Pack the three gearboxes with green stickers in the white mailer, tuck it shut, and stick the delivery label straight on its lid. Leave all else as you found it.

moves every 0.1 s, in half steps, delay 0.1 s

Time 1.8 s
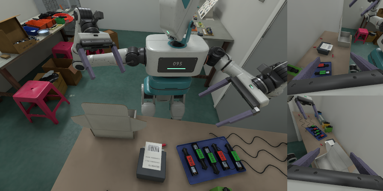C547 R466584358542559431429474434128e407611422 L565607332422562489477487596128e656620373

hold
R500496500 L500496500
R500486500e500486500 L500486500e500486500
R500470500e500472500 L500470500e500470500
R500458500e500458500 L500458500e500458500
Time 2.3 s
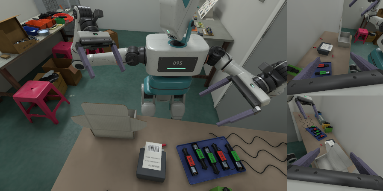C547 R466582358542559431429474434128e406609422 L565604332422562489477487596128e656619373

R500450500e500450500 L500450500e498452498
R500448500e500448500 L500448500e499450496
R500458500e500458500 L500456500e500458498
R500466500e500466500 L500466500e500466500
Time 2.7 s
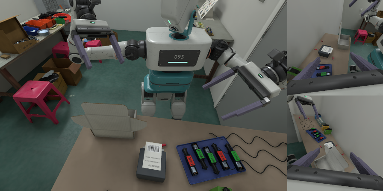C547 R466571358542559431429474434128e406598422 L565593332422562489477487596128e655608373

R500464500e500466500 L500466500e500466500
R500464500e500466500 L500466500e500466502
R500460500e500460500 L500460500e500460500
R500462500e500462500 L500462500e500460500
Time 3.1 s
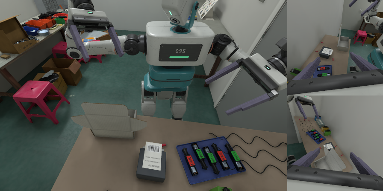C547 R466563358542559431429474434128e406590422 L565586332422562489476487596128e655601373

R500462500e500462500 L500462500e500462500
R500464500e500464500 L500464500e500462500
R500466500e500468500 L500466500e500466502
R500476500e502478500 L500476500e503472506
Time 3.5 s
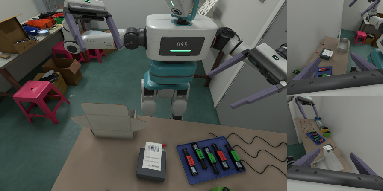C547 R466555358542559431429474434128e406582422 L565577332422562489477487596128e655592373

hold
hold
hold
hold
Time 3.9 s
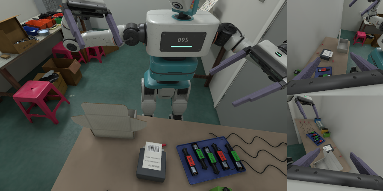C547 R466553358542559431429474434128e407579422 L565576332422562489477487596128e656589373

hold
B499500500
B493500499
B483500498
B472500497
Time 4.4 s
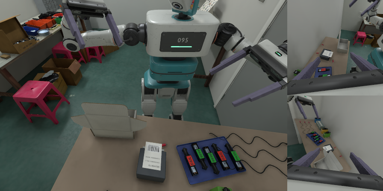C547 R466553358542559431429474434128e407579423 L565576333422562490477487596128e656589374

B461500495
B451500494
B444500493
B439501493
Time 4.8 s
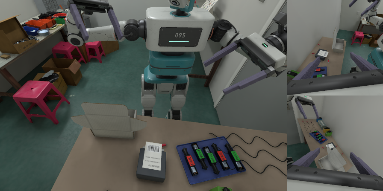C547 R464553375541559431428474435128e406579441 L563575348422562491478487597128e654589389

B436501492
B435501492
B436500492
B438500493
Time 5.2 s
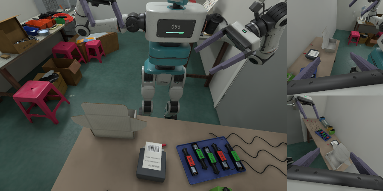C547 R462553405539559430427474437128e406579471 L560575376422562492480487597128e653589414

B443500493
B450500494
B458500495
B467501496
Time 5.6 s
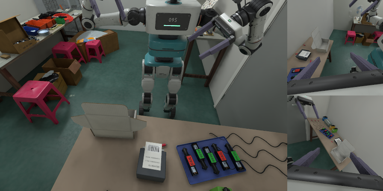C547 R461553433538559429425474439128e406579500 L558575401422562494482487598128e652589437

B478501497
B490500499
B503499495
B517499483
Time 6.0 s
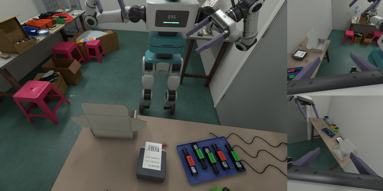C547 R461552444537559428425474440128e406579511 L558575412422562494483487598128e652589446

B530499467
R499502496 B541499452
R498502498 L496502497 B551498441
B558497434
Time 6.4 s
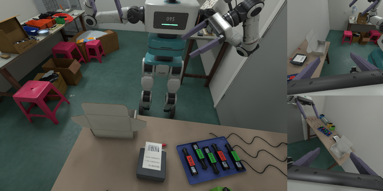C547 R454553440530559425420474447128e405579512 L547575399421562501492487599128e644589425

R496502499 B561496431
B561496431
B557496435
B550497442
